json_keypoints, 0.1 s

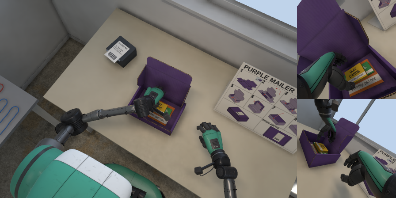R 484 -238 109, 34 37 -86, 70 51 50, 29, tips 15 25 124, 21 69 126, 4 70 125, -12 70 122, -27 72 109. L 532 -1 102, 3 0 -100, -100 3 -3, 72, tips 15 -3 124, 21 -90 125, 4 -90 126, -12 -91 122, -27 -89 109. Base. Camera 161 -154 1197, 31 17 -93, 45 -89 -1
{"right": {"points": [442.8, -283.1, 212.3, 466.3, -251.0, 96.4, 500.8, -225.8, 120.9], "thumb": [15.1, 24.9, 123.9], "index": [21.1, 68.7, 125.5], "middle": [4.1, 69.6, 125.2], "ring": [-12.0, 69.9, 121.8], "little": [-27.2, 72.3, 109.4]}, "left": {"points": [528.7, -0.6, 222.3, 486.3, 0.5, 100.9, 578.6, -2.2, 103.8], "thumb": [14.9, -2.7, 124.2], "index": [21.0, -90.0, 125.5], "middle": [3.7, -90.2, 125.6], "ring": [-12.3, -90.6, 121.8], "little": [-26.6, -88.8, 109.2]}, "base": [0.0, 0.0, 0.000]}

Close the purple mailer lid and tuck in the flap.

{"right": {"points": [433.0, -276.0, 208.6, 459.6, -242.3, 93.9, 493.7, -218.1, 119.4], "thumb": [15.1, 24.9, 124.1], "index": [21.1, 68.9, 125.6], "middle": [4.1, 69.2, 125.2], "ring": [-12.0, 69.8, 121.8], "little": [-27.2, 72.7, 109.4]}, "left": {"points": [528.2, 2.0, 232.7, 489.0, 1.7, 110.6, 579.0, -0.9, 115.0], "thumb": [14.9, -6.3, 124.2], "index": [21.0, -87.6, 125.5], "middle": [3.7, -87.2, 125.6], "ring": [-12.3, -88.2, 121.8], "little": [-27.5, -88.6, 108.5]}}
